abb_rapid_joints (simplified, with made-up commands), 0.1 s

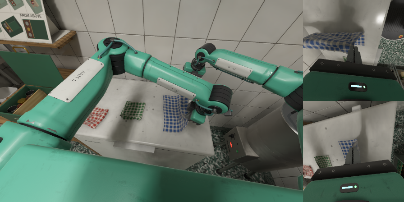R joints 85 32 -89 85 -96 74 53, 698 -127 176, 17 17 -97, 1 -98 -18, 2. L joints 92 -6 -100 102 -101 94 3, 437 -126 178, 25 18 -95, -94 27 -19, 2. Torso joints 720. Base. Head 9 52. Camera 131 9 654, 61 9 -79, 15 -99 0
T_ROB_R: MoveAbsJ [84.8,31.9,-89.3,84.6,-96.0,73.6,53.3], v10, fine, tool0;
T_ROB_R: g_MoveTo 2.1;
T_ROB_L: MoveAbsJ [92.4,-5.5,-99.7,101.5,-100.5,94.3,2.7], v10, fine, tool0;
T_ROB_L: g_MoveTo 1.6;
Set_torso [720.0];
Set_base [0.0,0.0,0.0];
Set_head [8.6,51.6];

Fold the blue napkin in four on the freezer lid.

T_ROB_R: MoveAbsJ [83.4,33.8,-89.5,84.8,-96.6,72.4,51.8], v150, fine, tool0;
T_ROB_R: g_MoveTo 2.9;
T_ROB_L: MoveAbsJ [90.9,-8.2,-100.9,98.3,-101.8,93.1,2.5], v200, fine, tool0;
T_ROB_L: g_MoveTo 2.7;
